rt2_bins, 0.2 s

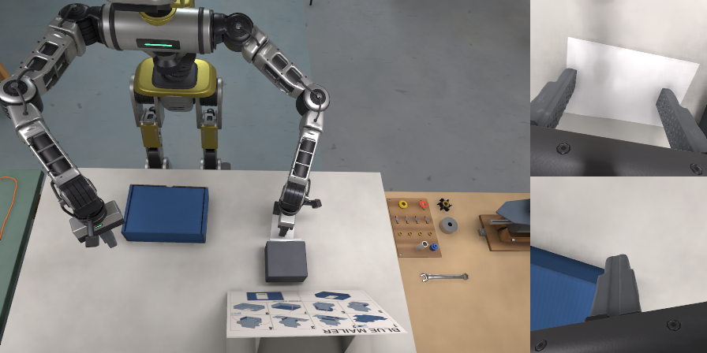R 617 -104 186, 23 13 -97, 48 -88 0, 0. L 489 385 13, 0 0 -100, 99 -16 0, 79. Base. Camera 943 202 1176, -47 9 -88, 3 100 9

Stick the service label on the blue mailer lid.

0 128 128 128 128 128 128 255 119 132 128 128 128 99 71 128 128 128
